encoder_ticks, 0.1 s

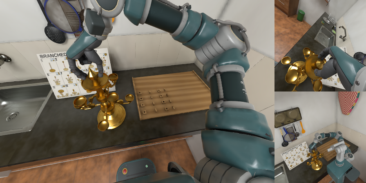R joints 107 27 -74 104 113 -71 -3, 409 100 333, 0 0 -100, 7 100 0, 41, tips 15 18 124, 24 75 125, 6 75 126, -10 40 66, -22 39 59. Torso joints 724. Base. Head -10 50. Camera 130 -16 545, 63 -11 -77, -18 -98 0
3262,2354,1203,3236,3332,1240,2017,41,15,18,124,24,75,125,6,75,126,-10,40,66,-22,39,59,724,0,0,2048,1933,2617

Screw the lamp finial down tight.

3262,2353,1202,3235,3331,1240,2018,37,15,22,124,24,72,125,6,71,125,-10,40,66,-21,40,59,724,0,0,2048,1933,2617
